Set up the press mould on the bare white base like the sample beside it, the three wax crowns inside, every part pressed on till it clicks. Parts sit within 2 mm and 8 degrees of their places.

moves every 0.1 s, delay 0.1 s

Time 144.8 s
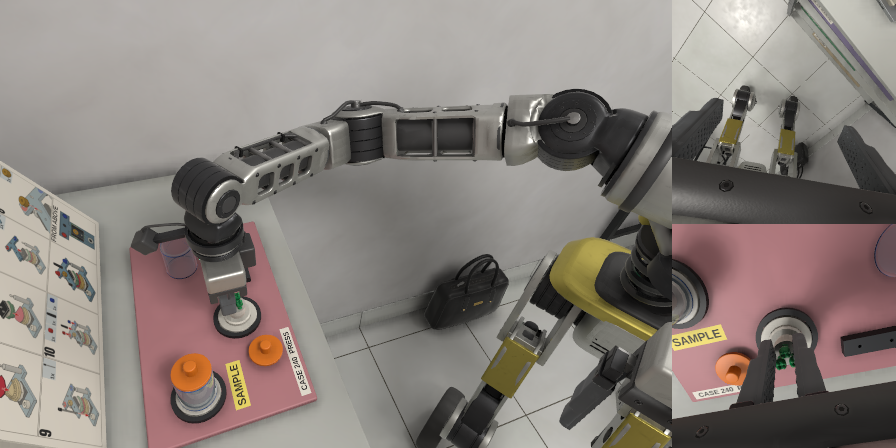C545 R472639347500600500465500594018e518600401 L570594280500600500422500562110e635554252

R493472507
R483475518
R473482529500500500540
R468493534500500500540
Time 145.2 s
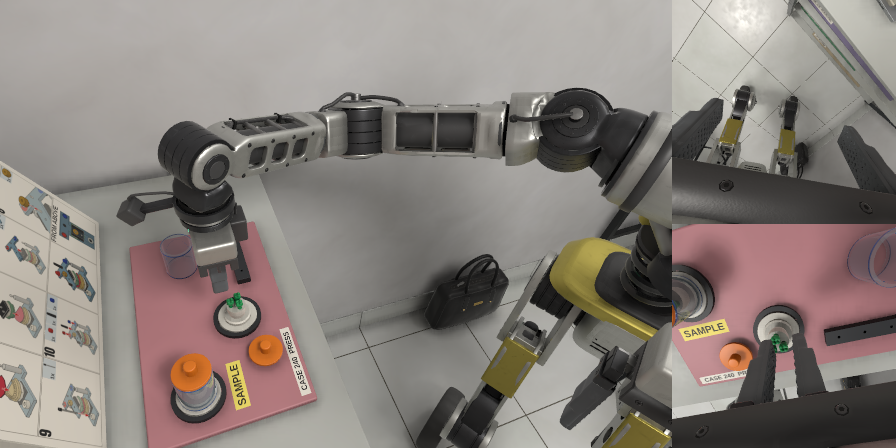C545 R468630351500600500465500594018e517597400 L570594280500600500422500562110e635554252

R467503535500500500533
R469511532
R473515528
R481515520
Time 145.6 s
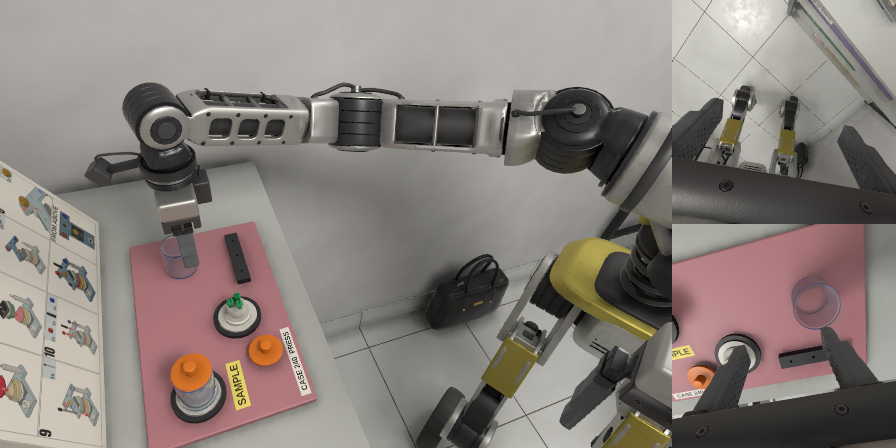C545 R454630366501600499465501594068e516593399 L570594280500600500422500562110e635554252

R488513512
R494508505
hold
hold
